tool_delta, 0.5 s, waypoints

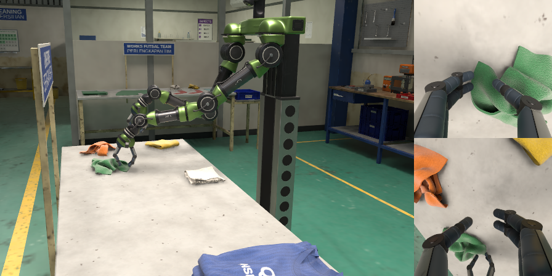R -394 487 2207, -13 99 -5, 98 14 12, 36, tips 0 -27 146, 12 26 147, -12 26 147. L -410 602 1924, -7 100 -2, -98 -7 -19, 32, tips 0 25 146, 12 -24 147, -12 -24 147. Base. Camera 1441, 0 23 97, 100 -1 0

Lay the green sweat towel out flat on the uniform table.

R500500500500500500501t500500500i500500500m500501500 L502498525500500501501t500500500i500499500m500499500 B500500500
